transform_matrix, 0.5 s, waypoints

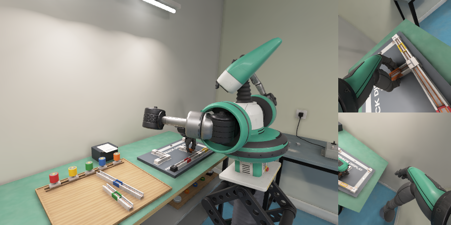R 329 -400 1266, 0 0 -100, 100 0 0, 96, tips 15 -12 123, 21 106 124, 4 106 125, -13 107 122, -28 104 102. L 398 -118 856, 0 3 -100, 0 100 3, 27, tips 15 -28 123, 24 -70 126, 7 -70 125, -10 -43 56, -22 -42 51. Base. Camera -231 833 1351, 64 -74 -21, -75 -66 3
right matrix: -0.003 1.000 -0.002 0.329 1.000 0.003 0.005 -0.400 0.005 -0.002 -1.000 1.266; gripper: 0.096; thumb: 0.015 -0.012 0.123; index: 0.021 0.106 0.124; middle: 0.004 0.106 0.125; ring: -0.013 0.107 0.122; little: -0.028 0.104 0.102
left matrix: -1.000 -0.004 -0.002 0.398 -0.004 1.000 0.031 -0.118 0.002 0.031 -1.000 0.856; gripper: 0.027; thumb: 0.015 -0.028 0.123; index: 0.024 -0.070 0.126; middle: 0.007 -0.070 0.125; ring: -0.010 -0.043 0.056; little: -0.022 -0.042 0.051
base: 0.000 0.000 0.000

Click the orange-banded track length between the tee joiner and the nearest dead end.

right matrix: 0.000 1.000 -0.001 0.328 1.000 0.000 0.000 -0.400 0.000 -0.001 -1.000 1.266
left matrix: -1.000 -0.004 -0.002 0.399 -0.004 1.000 0.031 -0.117 0.002 0.031 -1.000 0.874; thumb: 0.015 -0.026 0.124; middle: 0.007 -0.069 0.125; ring: -0.010 -0.040 0.061; little: -0.021 -0.039 0.057
base: 0.000 0.001 0.000
